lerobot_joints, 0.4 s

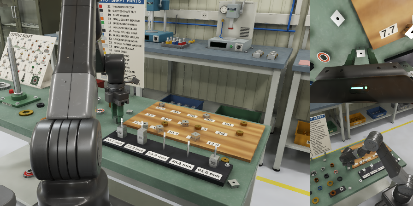R joints -35 49 81 0 49 57, 537 251 11, 0 0 -100, -38 -93 0, 36. Torso joints 381. Base. Camera -254 -365 468, 81 45 -37, 50 -87 2
{"j1.pos": -34.7, "j2.pos": 49.2, "j3.pos": 81.4, "j4.pos": 0.1, "j5.pos": 49.3, "j6.pos": 56.6, "grip.pos": 32, "t1.pos": 380.7, "forward.pos": 0.0, "left.pos": 0.0, "turn_left.pos": 0.0}

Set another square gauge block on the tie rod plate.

{"j1.pos": -34.8, "j2.pos": 49.3, "j3.pos": 81.3, "j4.pos": 0.1, "j5.pos": 49.5, "j6.pos": 56.7, "grip.pos": 0, "t1.pos": 380.6, "forward.pos": 0.0, "left.pos": 0.0, "turn_left.pos": 0.0}
